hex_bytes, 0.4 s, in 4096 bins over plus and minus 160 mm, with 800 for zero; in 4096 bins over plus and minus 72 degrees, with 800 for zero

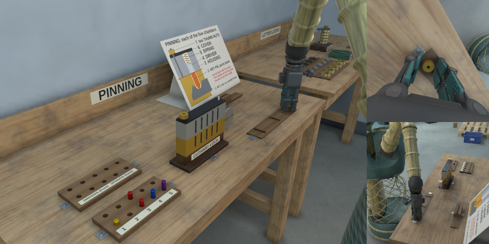R 420 537 1178, 1 100 0, -9 0 -100, 38. Camera 564, 0 46 89, 100 1 0

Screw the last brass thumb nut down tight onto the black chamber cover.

80080F7FB800800800D88
